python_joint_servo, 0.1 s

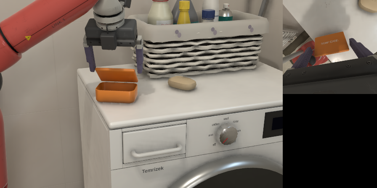R joints 0 -5 -7 65 20 112 117, 380 25 84, 15 30 -94, 90 -44 0, 107. Torso joints 123. Camera 162 -865 345, 28 90 -34, 95 -30 -1
arm.servo_j([0.005, -0.082, -0.128, 1.130, 0.342, 1.953, 2.048])
arm.gripper.move(0.107)
torso.move(0.123)

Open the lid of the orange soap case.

arm.servo_j([0.021, -0.109, -0.159, 1.187, 0.423, 1.907, 2.024])
